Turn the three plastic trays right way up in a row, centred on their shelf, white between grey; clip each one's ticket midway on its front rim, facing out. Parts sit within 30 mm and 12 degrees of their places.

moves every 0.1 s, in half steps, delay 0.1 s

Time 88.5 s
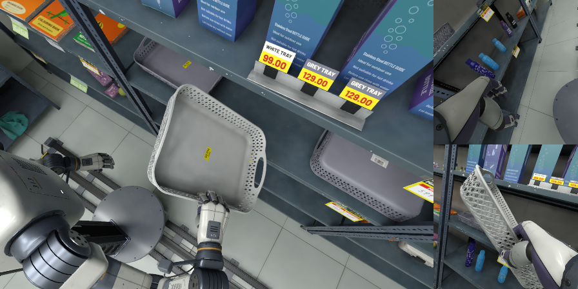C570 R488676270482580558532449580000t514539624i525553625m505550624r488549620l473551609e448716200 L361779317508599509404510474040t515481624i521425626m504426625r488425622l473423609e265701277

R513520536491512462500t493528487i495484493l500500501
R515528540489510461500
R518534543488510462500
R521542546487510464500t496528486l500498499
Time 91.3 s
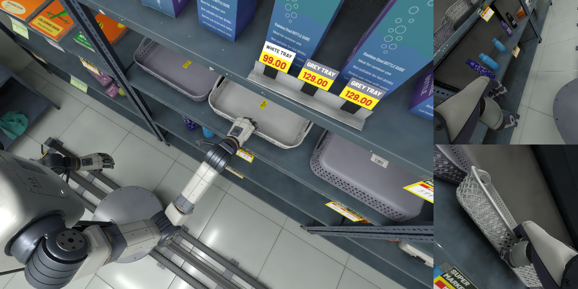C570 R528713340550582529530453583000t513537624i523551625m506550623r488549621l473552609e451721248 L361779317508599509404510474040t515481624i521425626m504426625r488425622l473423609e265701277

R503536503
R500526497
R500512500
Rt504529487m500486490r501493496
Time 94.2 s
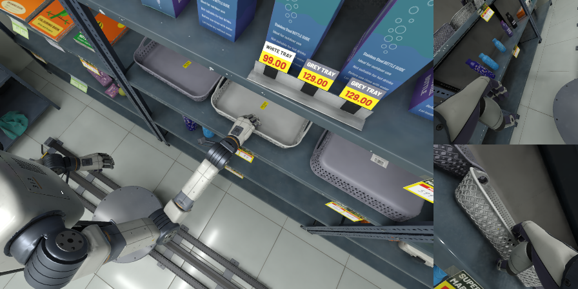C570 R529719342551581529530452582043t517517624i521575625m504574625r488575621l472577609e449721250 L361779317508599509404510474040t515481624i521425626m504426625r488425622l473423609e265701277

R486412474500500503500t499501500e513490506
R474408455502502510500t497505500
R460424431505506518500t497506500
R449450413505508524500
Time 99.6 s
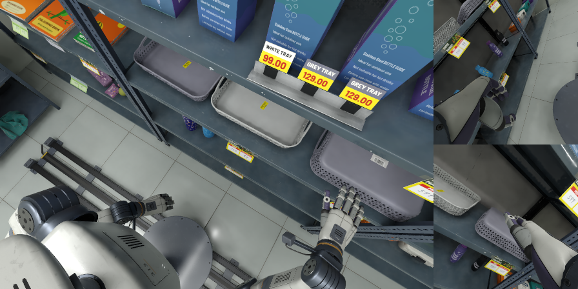C570 R580691259524591533554460574026t558603574i527641600m504648607r483639603l461618590e523724195 L436779270508599509404510473040t515481624i521425626m504426625r488425622l473423609e340701229

R515506519m500504496r500504495
R529510540499502501500
R544514564497504503500r500501499
R555518582497506503500t501500500
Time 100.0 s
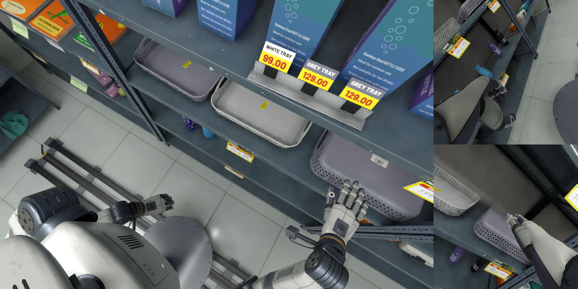C570 R584692264523592532555460573029t556604575i527643597m504653602r483644597l461622585e524723197 L436779270508599509404510473040t515481624i521425626m504426625r488425622l473423609e340701229

R560522592497506503500
R559522593497506503500
R557520595497506503500e531464549
R557520595499506501500t498501500e536460543
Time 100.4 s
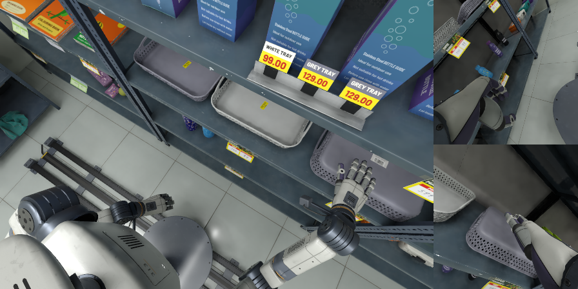C570 R596696282522593529559464572030t557603574i527643597m504653602r482645597l461623585e529718208 L436779270508599509404510473040t515481624i521425626m504426625r488425622l473423609e340701228

R557520595499506501500e532458548
R557522595499506501500e528452555
R555520598497508500500t501500500e535444551
R555520598497508500500e534436555
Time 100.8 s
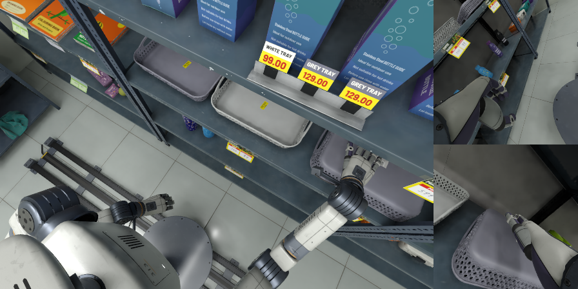C570 R608701301521594526563467570029t556604574i527643597m504653602r482645597l461623585e536709218 L436779270508599509404510473040t515481624i521425626m504426625r488425622l473423609e340701228

R553520596497508500500e534426555
R551520592499506501500t499500500e528418558
R542516576500506500500t498501500e520426553
R530512557500506500500
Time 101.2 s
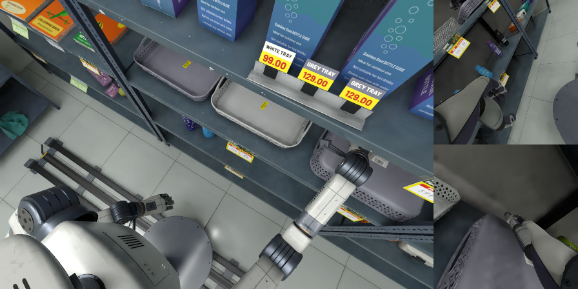C570 R618705319521595522566470568030t557603574i527643597m504653602r482645597l461623585e543694229 L436779270508599509404510473040t515481624i521425626m504426625r488425622l473423609e340701228

R514506529t500501500
Rt500500499
Rt501500500
hold
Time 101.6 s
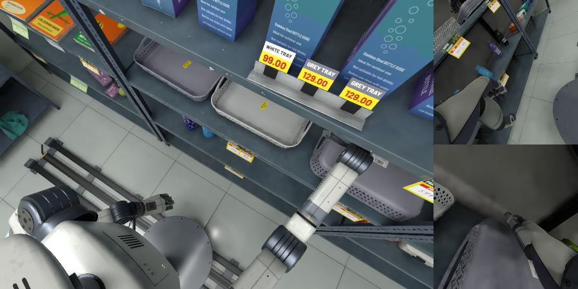C570 R621706325521595522568469567030t557603574i527643597m504653602r482645597l461623585e544686235 L436779270508599509404510473040t515481624i521425626m504426625r488425622l473423609e340701229

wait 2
Rt498501500
R499500501
hold
Rt500499500
Rt501499500
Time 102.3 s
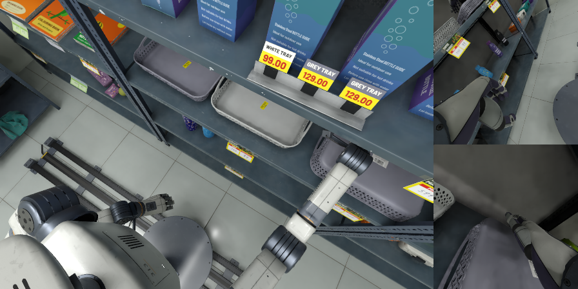C570 R621706325522595522568469567029t555604574i527643597m504653602r482645597l461623585e544686235 L436779270508599509404510473040t515481624i521425626m504426625r488425622l473423609e340701229

Rt501500500
hold
R499520501
R497550503t499500500
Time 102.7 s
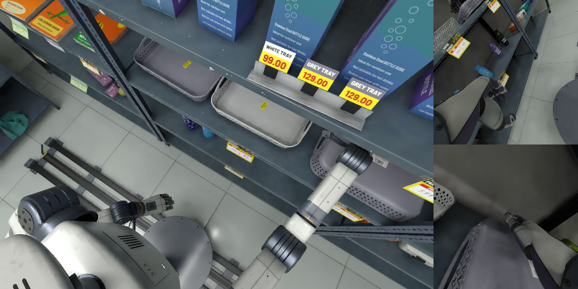C570 R621706325522595522568469567029t556604574i527643597m504653602r482645597l461623585e544686235 L436779270508599509404510473040t515481624i521425626m504426625r488425622l473423609e340701229

R497566503
R502554504
R503542506
R503538506
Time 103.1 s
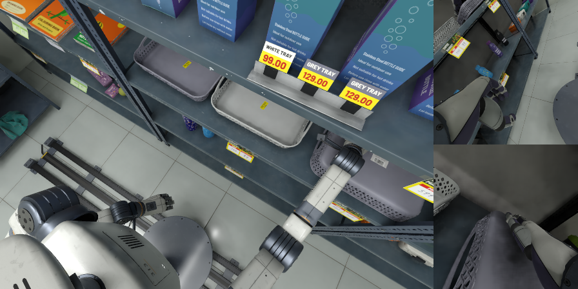C570 R621716325521595522568469567029t555604574i527643597m504653602r482645597l461623585e543688235 L436779270508599509404510473040t515481624i521425626m504426625r488425622l473423609e340701229

R502536507
R503538506i499499501
R495538509i499499502l499501500
R481536515t499500500i500499502m501498503r500498503l499501500
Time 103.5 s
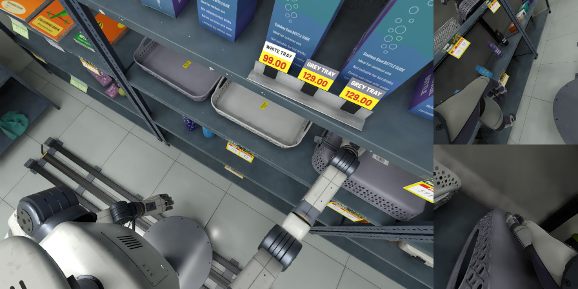C570 R621721327524594524567467566031t555604574i527644595m504655600r482647595l460623584e542688236 L435779269508599509404510473040t515481624i521425626m504426625r488425622l473423609e340701229

R463534526m501497504r500497504l500499502
R444532535t500500501i501498503l500497503
R431532540r501498503
R427532542i501498502r502497503l501497503
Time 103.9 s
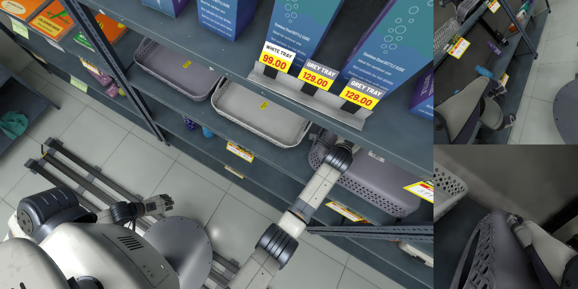C570 R616721331524594525568465565031t553605574i526645595m503656599r481647595l459625583e540690237 L436779269508599509404510473040t515481624i521425626m504426625r488425622l473423609e340701229

R437532537t503498501i501497503m502496505r502497504
R449532530r502497504
R467532519t504498501i501497504m503496505r502495505
Ri502498502m503495506r502496504l501497503
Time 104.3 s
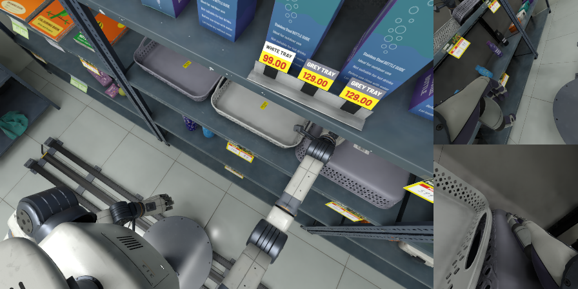C570 R605721338524594525567465565030t554605574i526644596m503655600r481647595l459624583e534693240 L435779269508599509404510473040t515481624i521425626m504426625r488425622l473423609e340701229

Ri502497503l501497504
Rt502499500i502498502m503495505r503494506l502497504
R490534502t502499500i502497503m503495505
Rt501499500i502498501m503495505l502497504
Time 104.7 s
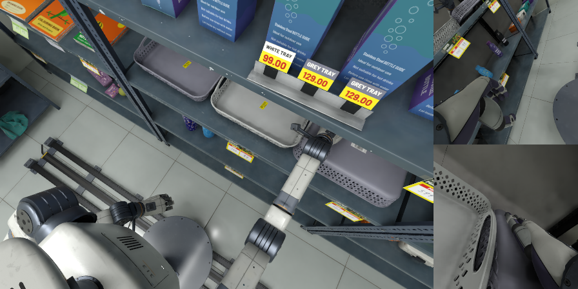C570 R604721339525594526567465565031t557603575i526644597m504655601r482646596l459623584e533693241 L436779269508599509404510473040t515481624i521425626m504426625r488425622l473423609e340701229

Ri502497502
R493534502t501500500i502498501m502495505r502496505
R491534498i503499499
R484532485i503499499
